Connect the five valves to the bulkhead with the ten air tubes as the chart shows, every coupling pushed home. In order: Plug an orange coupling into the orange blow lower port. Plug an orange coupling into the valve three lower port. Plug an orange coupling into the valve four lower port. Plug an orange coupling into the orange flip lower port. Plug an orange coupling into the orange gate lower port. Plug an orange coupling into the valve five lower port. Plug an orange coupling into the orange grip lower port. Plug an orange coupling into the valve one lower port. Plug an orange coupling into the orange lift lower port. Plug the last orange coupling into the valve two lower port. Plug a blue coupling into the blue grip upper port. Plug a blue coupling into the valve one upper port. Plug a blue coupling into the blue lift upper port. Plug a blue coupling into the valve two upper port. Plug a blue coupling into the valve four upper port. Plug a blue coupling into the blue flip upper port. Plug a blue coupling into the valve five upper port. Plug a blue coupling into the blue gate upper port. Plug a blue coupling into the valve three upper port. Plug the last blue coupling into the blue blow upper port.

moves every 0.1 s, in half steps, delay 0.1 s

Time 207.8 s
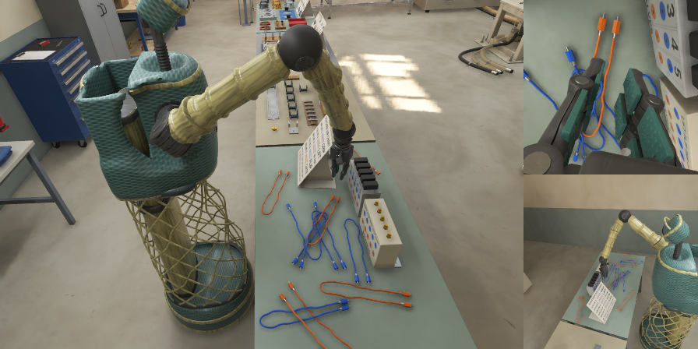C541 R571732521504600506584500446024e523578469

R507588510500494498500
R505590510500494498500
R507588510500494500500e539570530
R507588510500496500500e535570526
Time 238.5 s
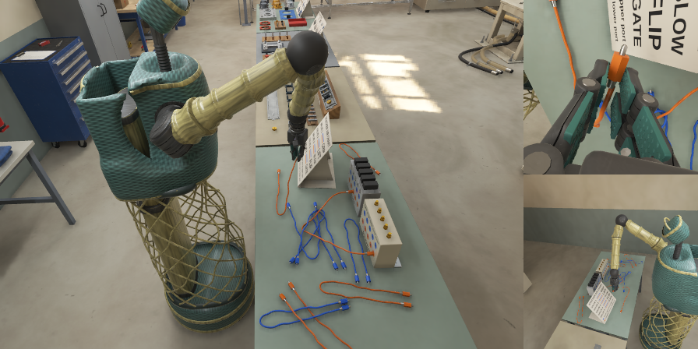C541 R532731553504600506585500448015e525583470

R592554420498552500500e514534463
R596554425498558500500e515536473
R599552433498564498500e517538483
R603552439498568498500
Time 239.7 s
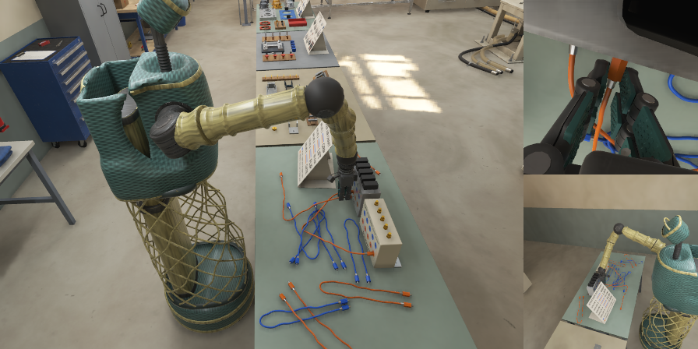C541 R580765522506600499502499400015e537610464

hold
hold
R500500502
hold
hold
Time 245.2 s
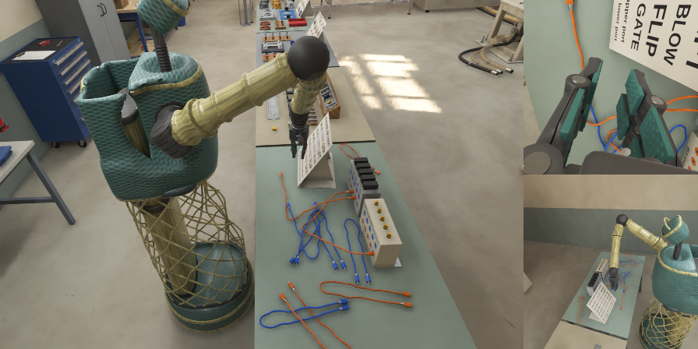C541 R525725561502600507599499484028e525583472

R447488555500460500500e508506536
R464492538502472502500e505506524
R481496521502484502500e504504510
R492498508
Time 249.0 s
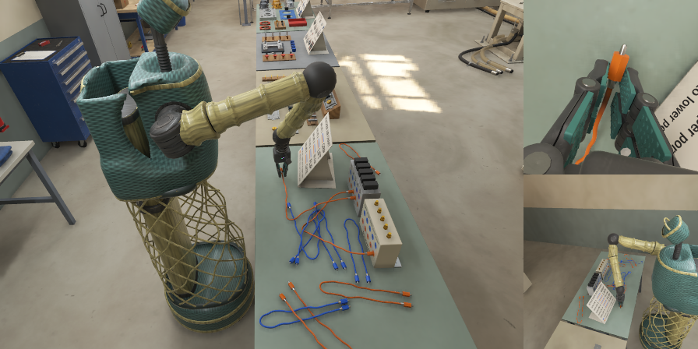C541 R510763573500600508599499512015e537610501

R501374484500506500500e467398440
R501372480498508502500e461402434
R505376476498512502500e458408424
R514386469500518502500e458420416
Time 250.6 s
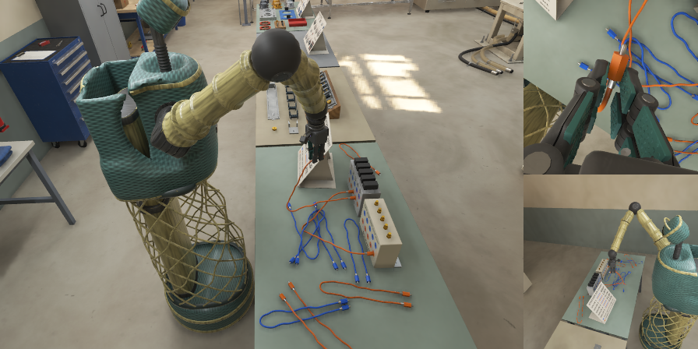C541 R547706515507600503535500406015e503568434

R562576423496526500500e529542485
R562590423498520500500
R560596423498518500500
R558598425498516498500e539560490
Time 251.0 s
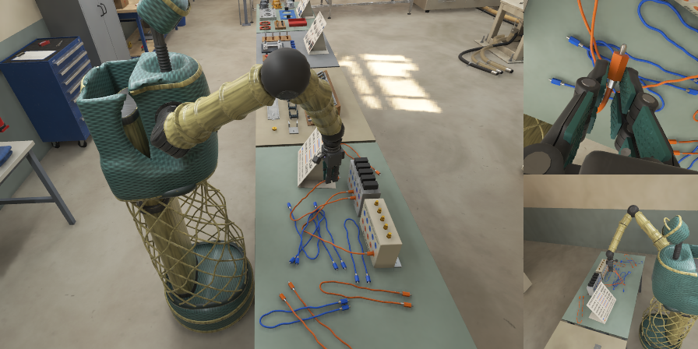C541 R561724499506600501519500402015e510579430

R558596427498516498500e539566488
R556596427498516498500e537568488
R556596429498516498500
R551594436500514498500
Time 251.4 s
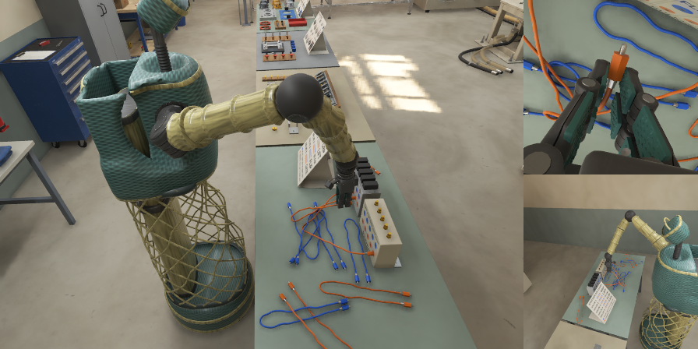C541 R573745484507600500508499400015e518594427

R543588450500512498500e532568498
R532582464498508498500e530564501
R519566479498504498500e525548511
R510550493
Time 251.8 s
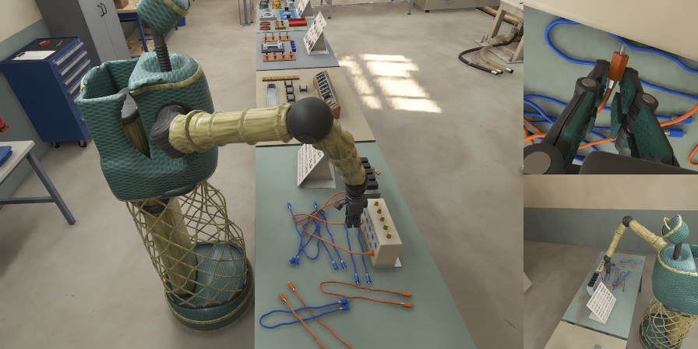C541 R581762476507600500502499400015e524608427

R506528498
R504514500
hold
hold
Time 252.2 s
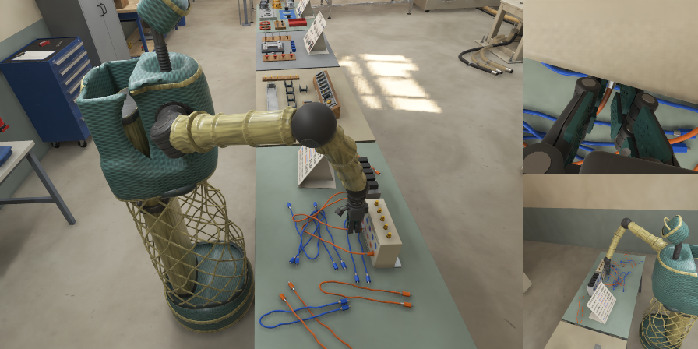C541 R581766476507600499502499400015e526611429

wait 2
R500498502
R502498502500500502500
R504498502
R508498500
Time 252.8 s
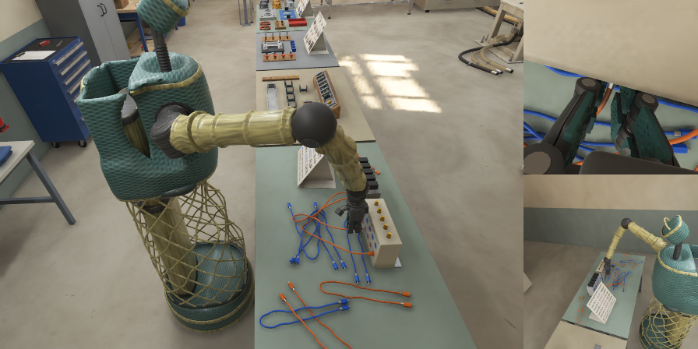C541 R582766476507600499502499400015e526611429

R510498500
R512500501
R512500501
R514500501
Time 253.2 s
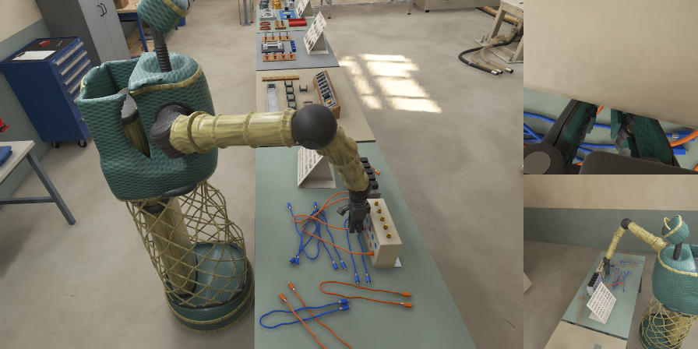C541 R584766476506600499502499400015e526612429

R516500501
R516500501
R514500501
hold
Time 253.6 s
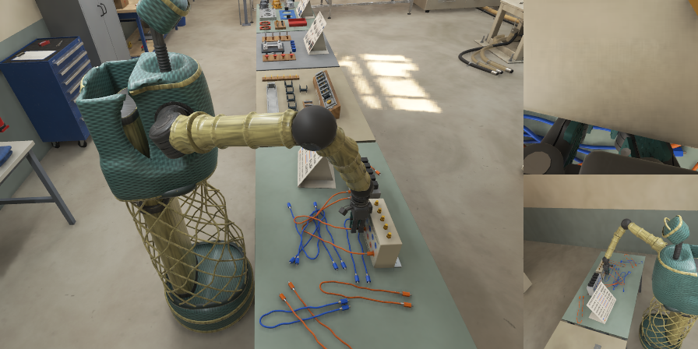C541 R585766476506600499502499400015e526613429

hold
R502500500
R498498500
R496498500
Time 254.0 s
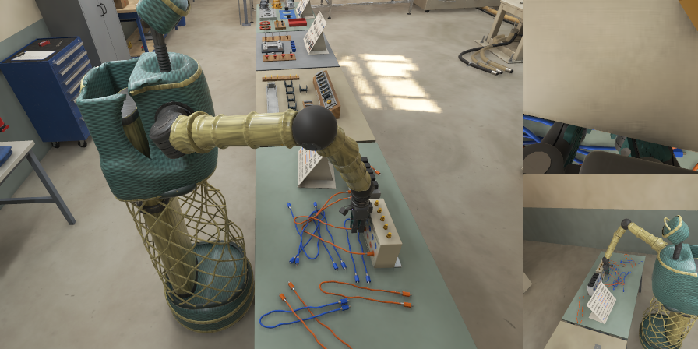C541 R585766476506600499502499400015e526612429

R496498502
hold
hold
R498498500
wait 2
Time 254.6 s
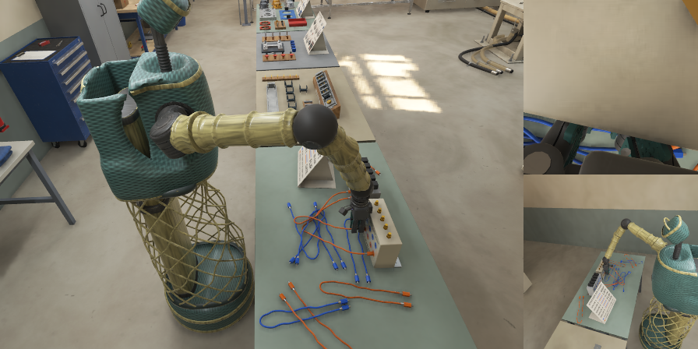C541 R585766476507600499502499400015e526612429

hold
R498498500500500500514
R498498500500500500513
hold
hold
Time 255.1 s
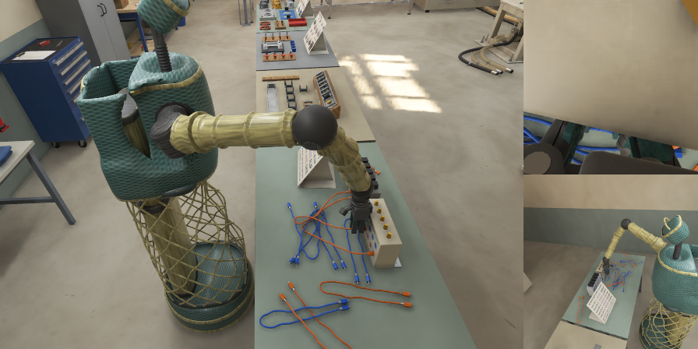C541 R585766476506600500502499400028e526612429

R498496502
R496490502
R492478500
R488458493
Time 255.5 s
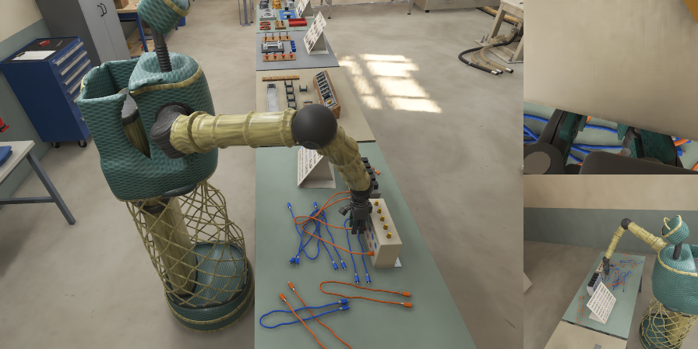C541 R585764476507600500502499400028e525610428

R487438481500502500500e467458470
R488422463e452454450
R491416443500504500500e441456437
R500416424500506500500e435464431
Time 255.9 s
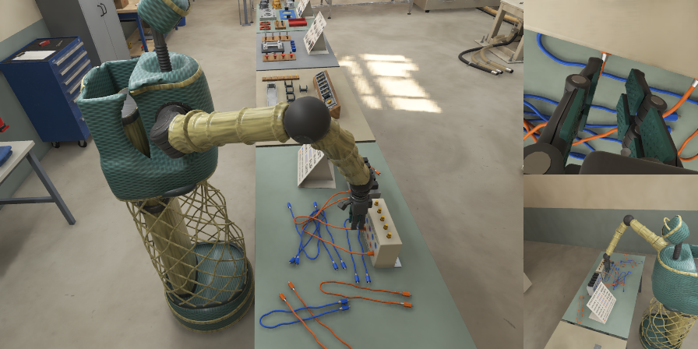C541 R582750470507600500501500400028e515600419

R508424410500510502500e433476429
R517436401500514502500e439488433
R523446395498516502500e447496439
R528450389498516502500e453502446
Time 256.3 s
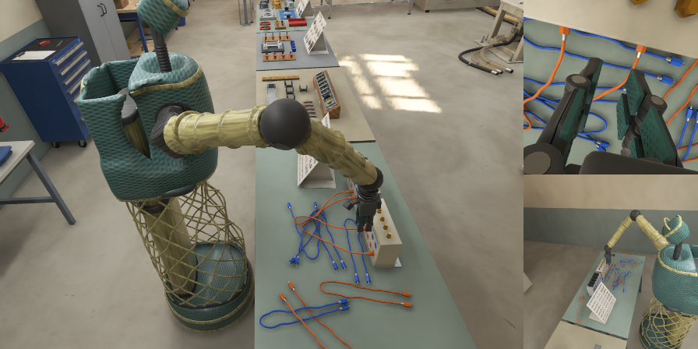C541 R584734450507600499492500400028e502597404

R534452388500516500500e458506454
R538456390500516500500e466510462
R539456394498514500500e474514469
R543456394498510500500e481516475
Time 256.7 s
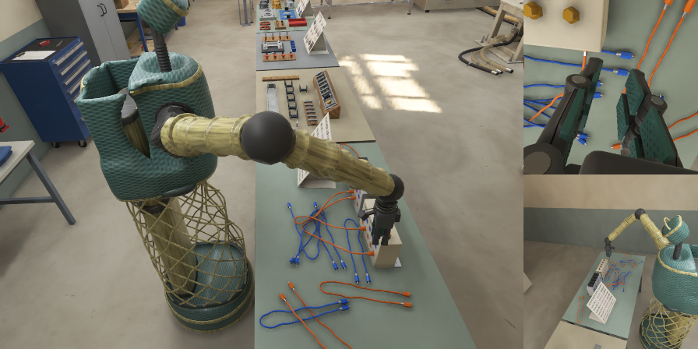C541 R592724426506600499480500402028e493599395

R545458398498508500500e491518482
R542462412498506500500e499516490
R534470430498506500500e502514494
R522480453
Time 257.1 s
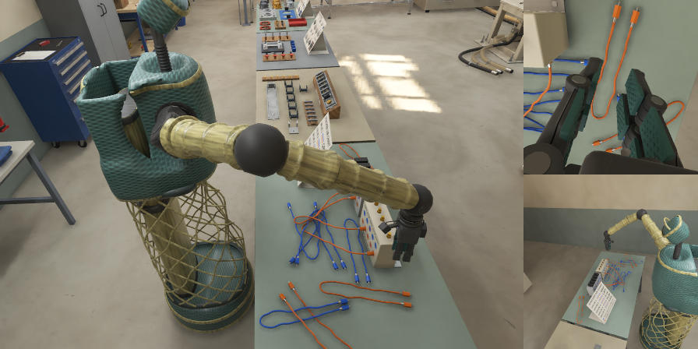C541 R601715405506600498475500403028e492603391

R513488473
hold
R500496500
hold
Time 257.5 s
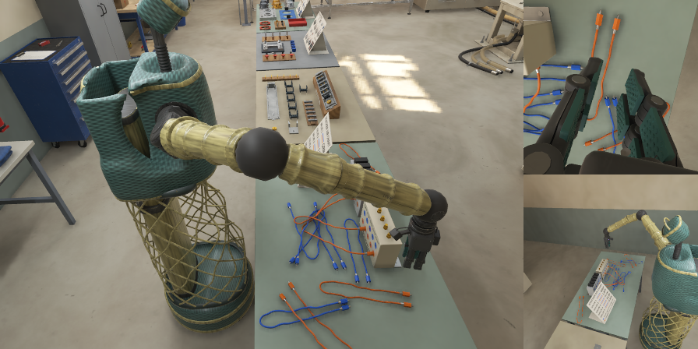C541 R604714399506600498474500403028e492603391

hold
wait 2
R500498504
hold
R500498504
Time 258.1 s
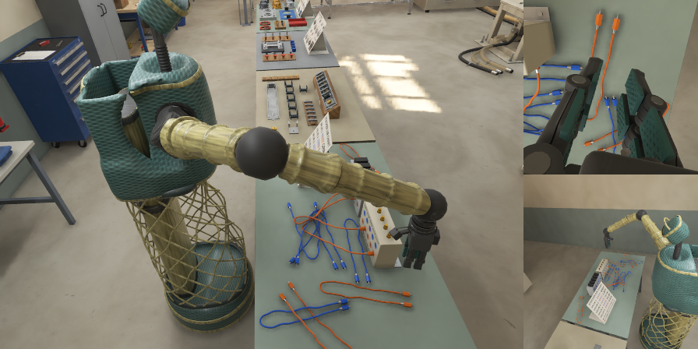C541 R604713400506600498474499403028e492603391

hold
hold
R502510504
R504526506
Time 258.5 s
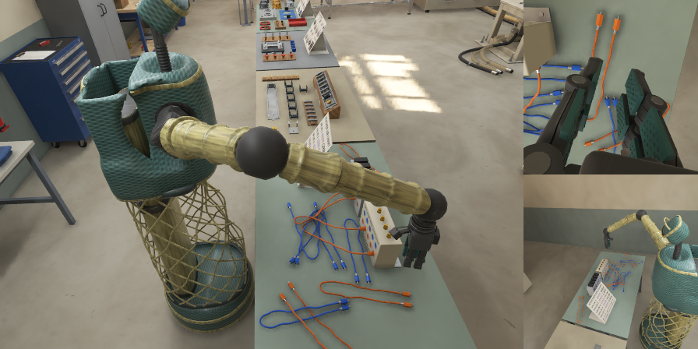C541 R604714400506600498474499403028e493603392

R506552508500498500500
R509572510500496500500
R511584513500496500500e535544512
R511588515500496498500e535548512
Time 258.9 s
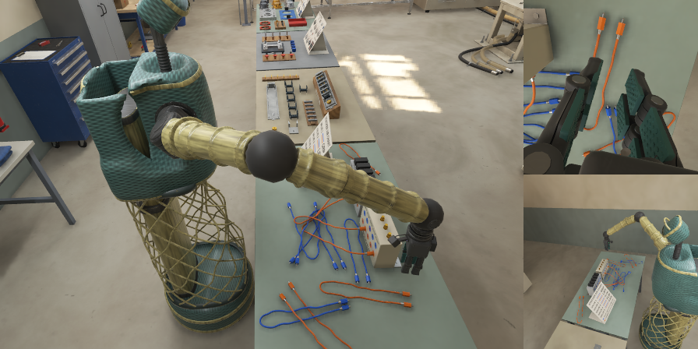C541 R606729402505600498476499403028e500610394

R511590517498496498500e535548516
R511588517498496498500
R513588515500496498500
R511590515500496498500
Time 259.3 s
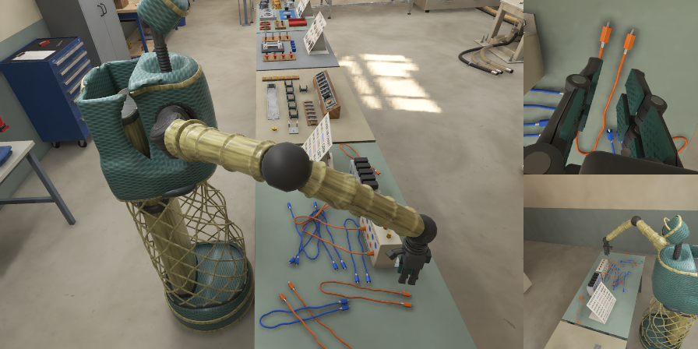C541 R609749405506600498479499402028e508621399

R511588513500496498500
R509584510500496498500e525560513
R506576508
R504566506500498498500
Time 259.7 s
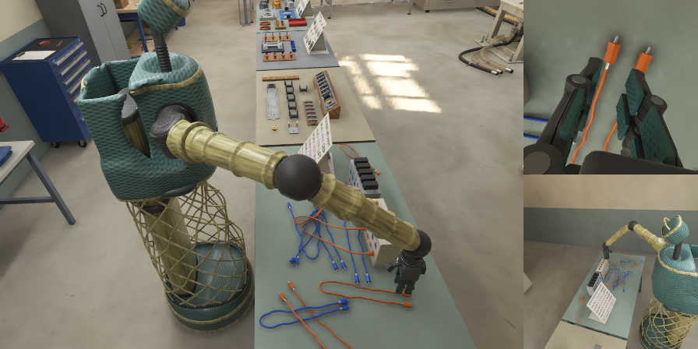C541 R611768408506600498481499402028e515634403

R502548504
R498534502
R498518500
R498508502
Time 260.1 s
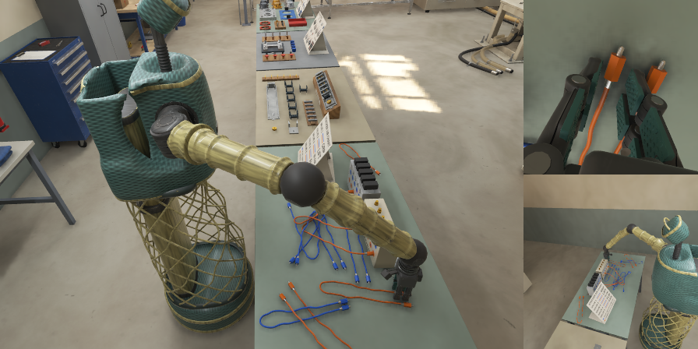C541 R611776408506600498482500402028e517640405

R500502502
hold
hold
R500502502498500500472
hold
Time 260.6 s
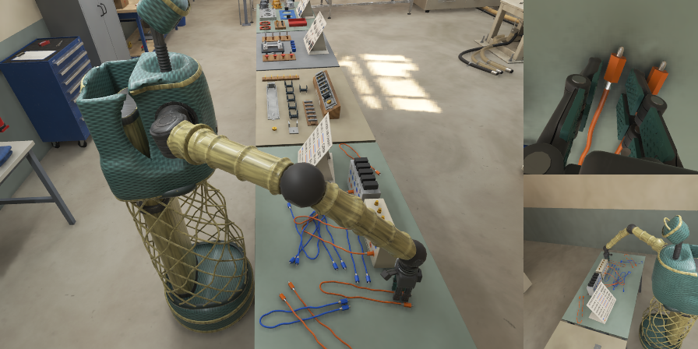C541 R611776408507600499482500402028e517640405

hold
hold
hold
hold
hold
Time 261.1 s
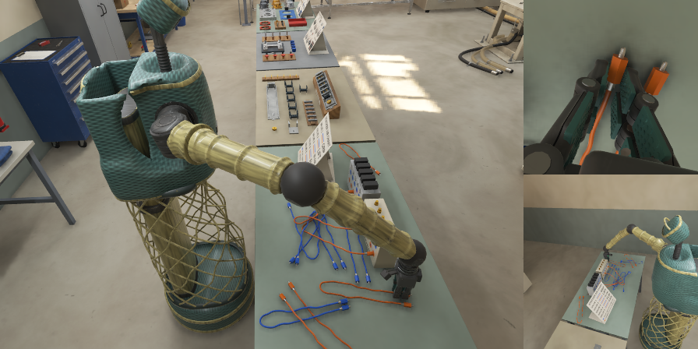C541 R612776408507600498482499402015e517640405

hold
R498496500
R494486500
R482466503
R468448506e471450475
R444432507e454432462
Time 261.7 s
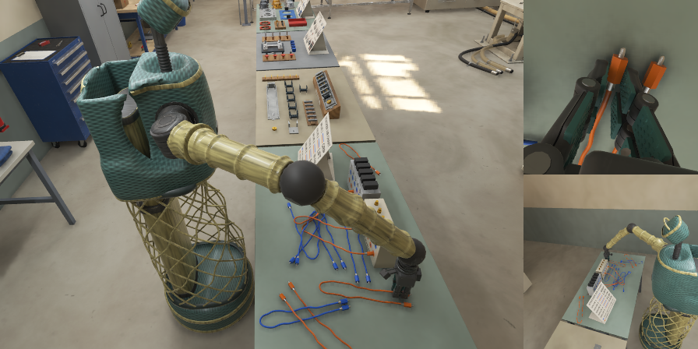C541 R609772408507600498482499402015e514633402

R425420510
R419414518502496502500
R418414530502492504500
R426416546502488504500e439426473
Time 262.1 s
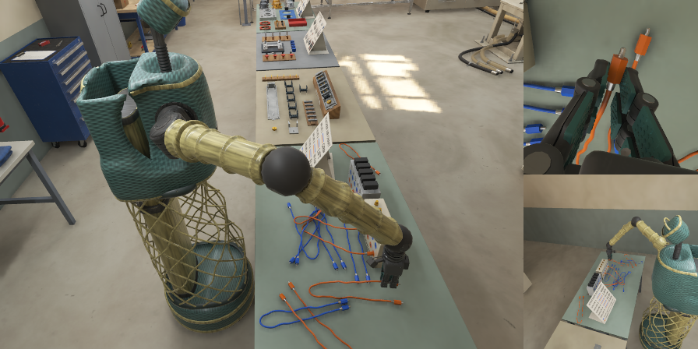C541 R593755411508600498484499401015e500614394

R439420563500482504500e453436486
R454440580500480502500e478448505
R469468593500482502500e507462524
R485506601500488502500e536482542
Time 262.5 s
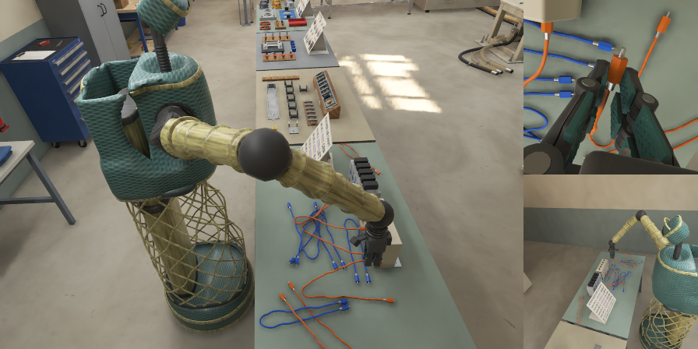C541 R581741425508600499496499400015e495601394

R495534604500492502500e557498557
R497558600e569512566
R502568588e571522566
R505570570e563532557
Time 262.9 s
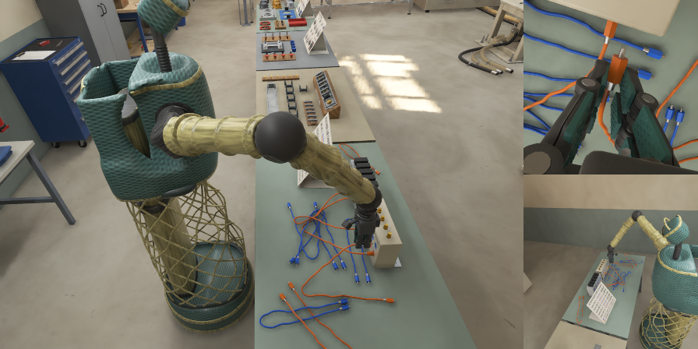C541 R580749446506600499502499400015e509603408

R506566548e550536545
R507556524e535534528
R508542510e523528517
R504526502
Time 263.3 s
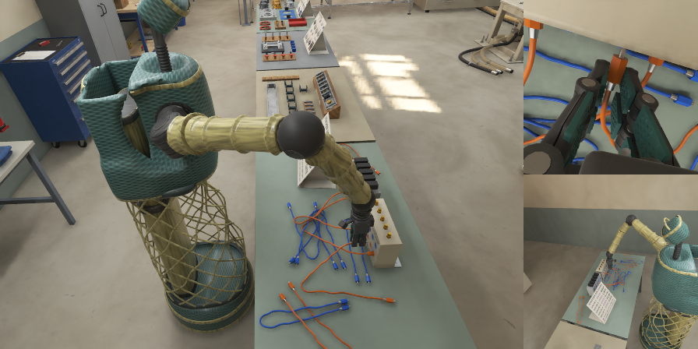C541 R581763455506600499502499400015e518610416

R502512500
R500504500
hold
hold
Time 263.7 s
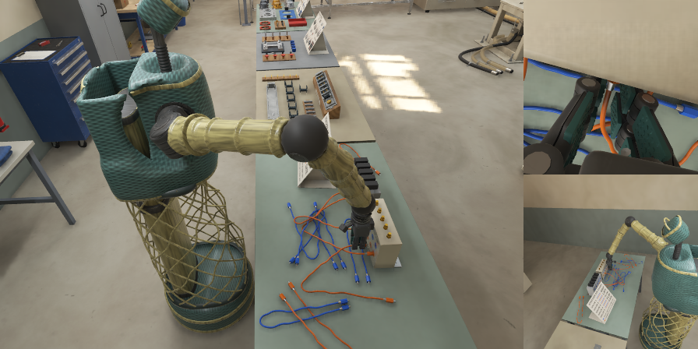C541 R582766455507600499502499400015e518612416

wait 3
R498498500
hold
hold
R500500500
hold
hold
R504498500
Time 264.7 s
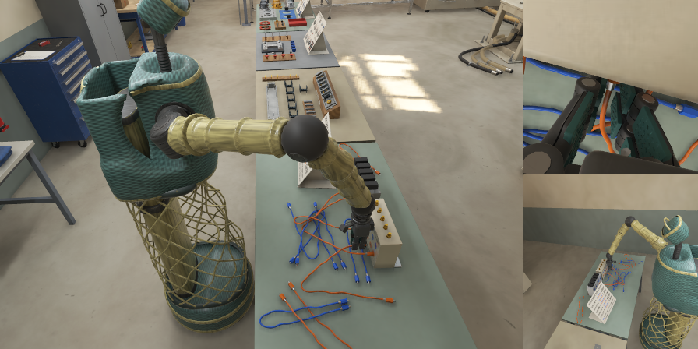C541 R582766455507600499502499400015e518612416

R508498500
R510498502
R510498502500500498500
R512498501
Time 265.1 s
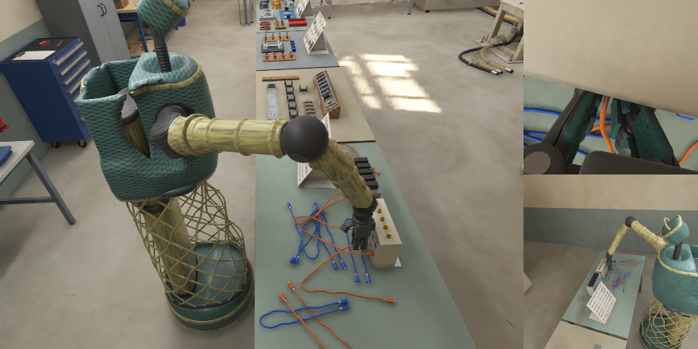C541 R583766455507600499502499400015e519612416

R512498501
R512500501
R514500499
R516500499
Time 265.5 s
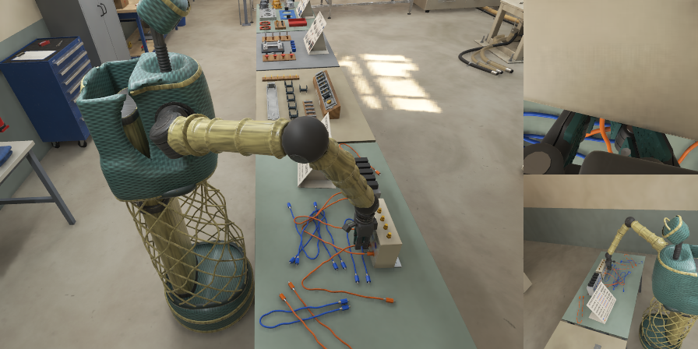C541 R585766455507600500502499400015e519613416

R516500499
R514500499
hold
hold
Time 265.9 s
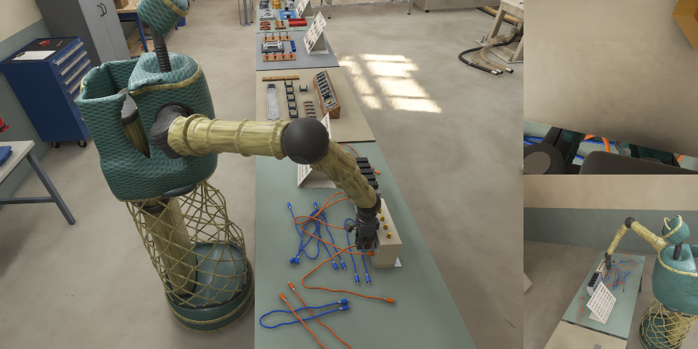C541 R586766455506600500502500400015e519614416

R502500500
R496500500
hold
R496498502
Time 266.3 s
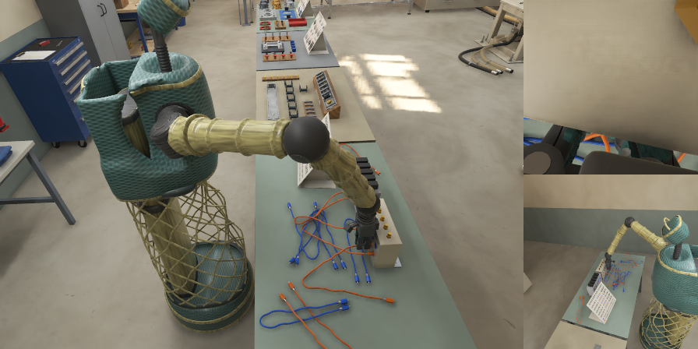C541 R586766455508600500502500400015e519613417

hold
hold
R498498500
hold
hold
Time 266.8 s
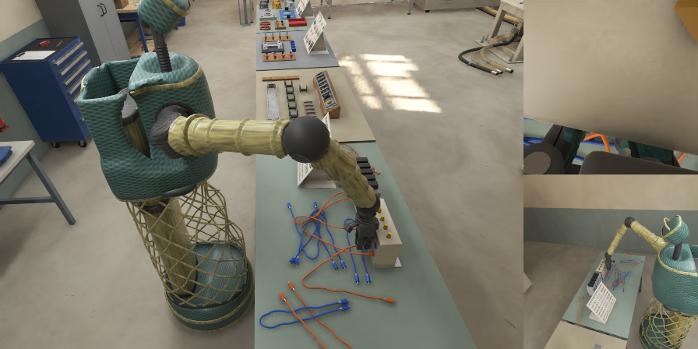C541 R586766455507600500502500400015e519613417

hold
R500498500500500500500
hold
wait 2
R498498500500500500514
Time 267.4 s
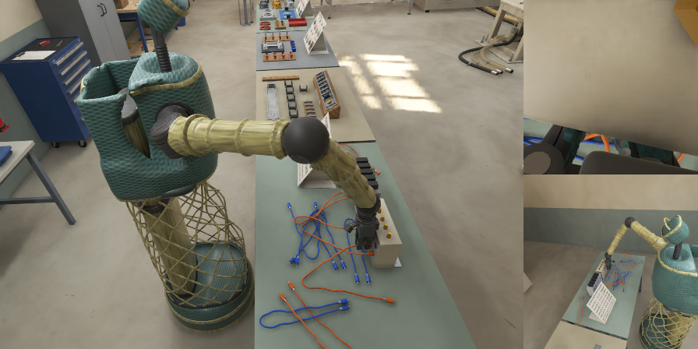C541 R586766455507600500502500400015e519613416

R498498500500500500513
hold
R500500502
R500498502
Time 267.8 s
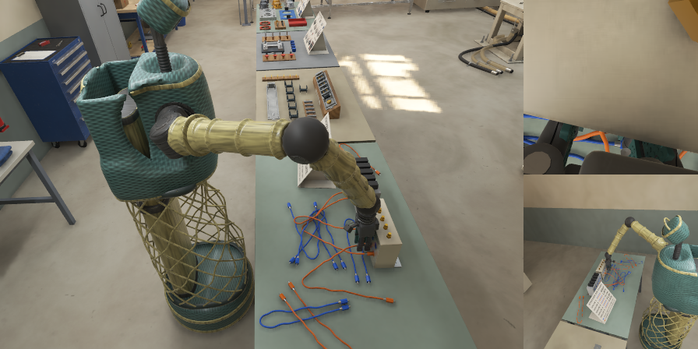C541 R586766455507600500502500400028e519613416

R496490502
R492480502
R486460495498502500500
R483440485e467458476
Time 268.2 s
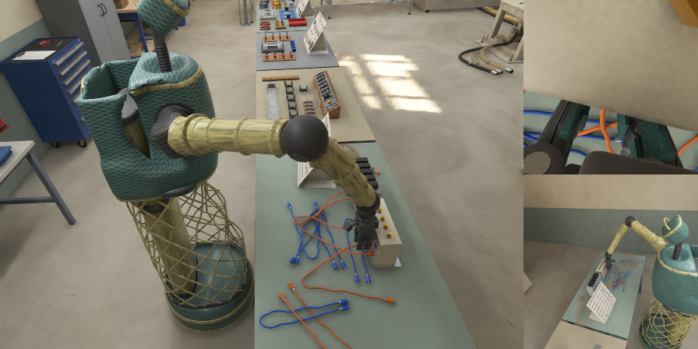C541 R585761454507600499502499400028e517609416

R482422469500502500500
R480414449502504500500
R485414429500508502500e427462438
R494422412500512502500e425474436
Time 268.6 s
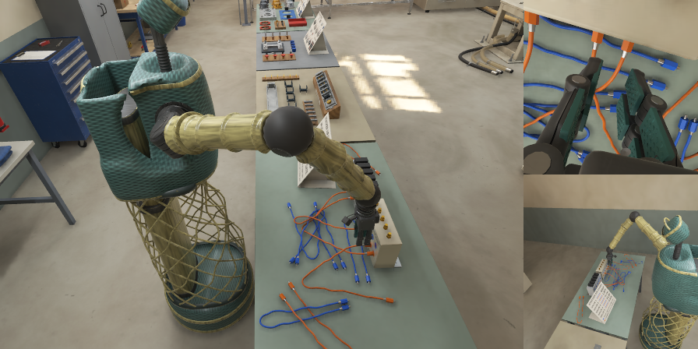C541 R581743444508600499498499400028e504599404

R507434402500518502500e435486443
R515444393500522502500e444496449
R522454387498524502500e454504458
R526460385498526500500e462508464
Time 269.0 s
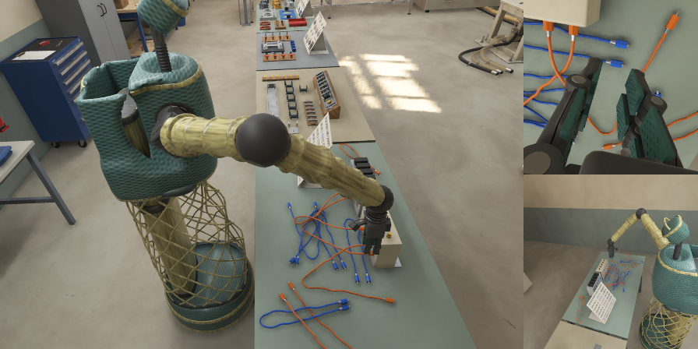C541 R584731421507600499483500401028e491598393

R523464397498522500500e471508473
R518468415498516500500
R511478440498512500500
R508484464
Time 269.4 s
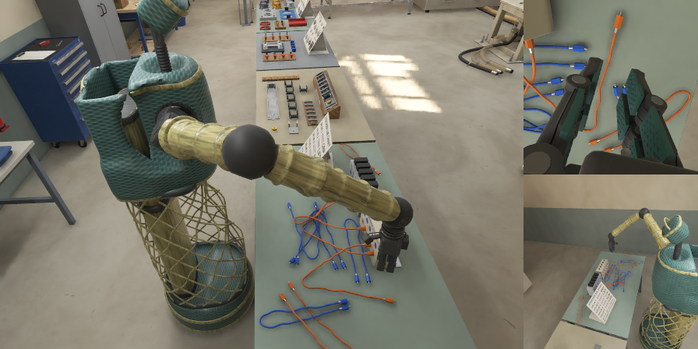C541 R588724402507600498470500405028e485600388

R503492484
R500498498500502500500
hold
R500498502
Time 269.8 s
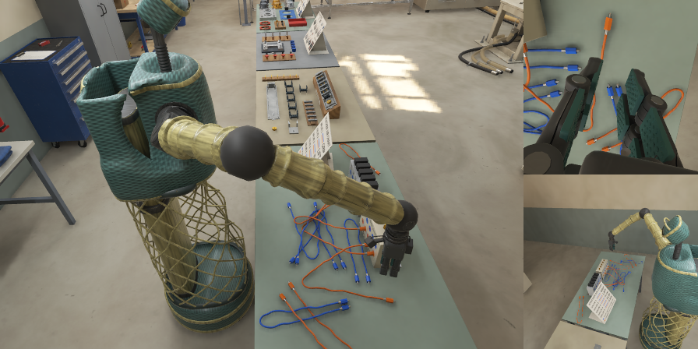C541 R588724400507600498469500405028e485600387

R500500502
R502514502498498500500
R504532504
R508558504500496500500e528534503
R512582505500494500500e538550506
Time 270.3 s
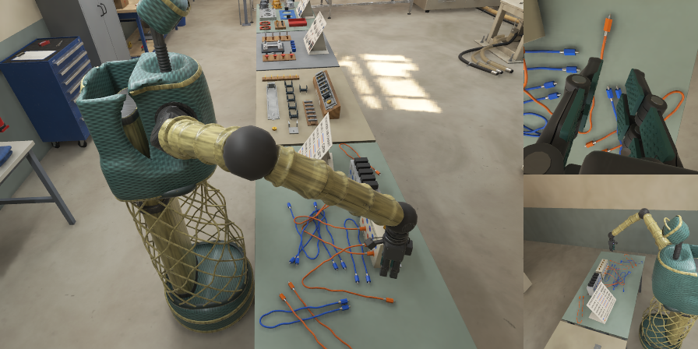C541 R589728400507600497470499405028e489603389

R514596505500494500500e544556510
R516598507500494500500e545556514
R514596509500494498500e543558514
R514596509500494498500
